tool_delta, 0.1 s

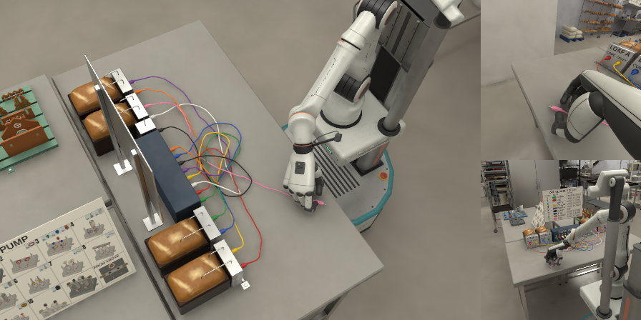R 322 1568 769, 41 90 -15, -37 1 -93, 9, tips 24 45 155, 25 89 157, 9 61 105, -14 57 94, -30 55 84. Base. Camera 1583, 3 86 51, 100 -4 0

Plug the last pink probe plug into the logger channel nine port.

R498504517499500500499t500499500i500500500m500500500r500500499l500500500 B500500500
